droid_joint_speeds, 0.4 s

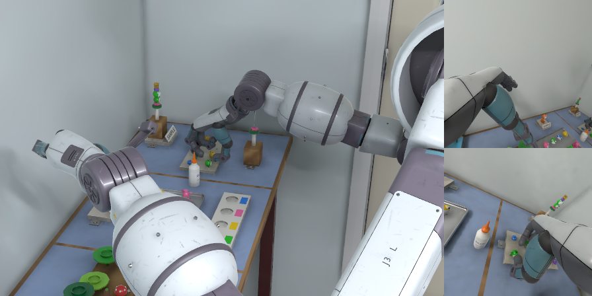R joints 21 27 -7 93 19 -68 16, 696 -383 829, 1 0 -100, 99 -13 1, 15, tips 24 33 133, 26 83 135, 9 55 92. L joints 15 54 -9 119 65 -37 43, 635 252 1129, 27 -72 -63, -95 -10 -29, 119, tips 21 13 152, 30 -130 154, 6 -130 154. Torso joints 569. Base. Camera -76 1231 1762, 37 -81 -45, -91 -42 2

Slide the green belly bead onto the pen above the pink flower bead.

[-0.02, -0.03, -0.01, -0.03, -0.06, 0.06, 0.02, 0.87, 0.000, 0.000, 0.000, 0.000, 0.000, 0.000, 0.000, 0.000, 0.000, 0.00, 0.00, 0.00, 0.00, 0.00, 0.00, 0.00, 0.00, 0.000, 0.000, 0.000, 0.000, 0.000, 0.000, 0.000, 0.000, 0.000, 0.000, 0.000, 0.000, 0.000]
